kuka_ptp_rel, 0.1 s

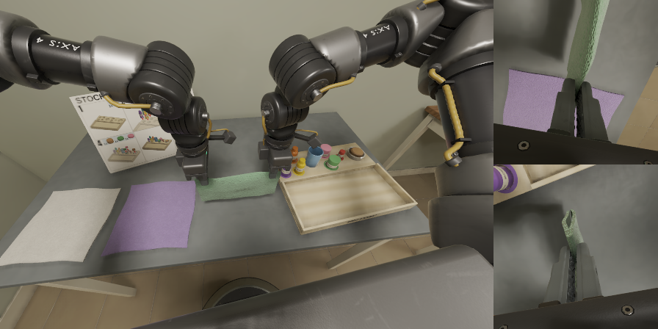R joints 118 23 -105 127 -72 18 109, 414 -150 168, 0 0 -100, -100 9 0, 4. L joints 117 7 -104 113 -69 21 102, 430 46 166, 0 0 -100, -100 9 0, 5. Torso joints 663. Base. Head -11 49. Camera 127 -15 557, 65 -13 -75, -20 -98 0

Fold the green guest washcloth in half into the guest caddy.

R: GRIP(0.0)
L: GRIP(0.0)
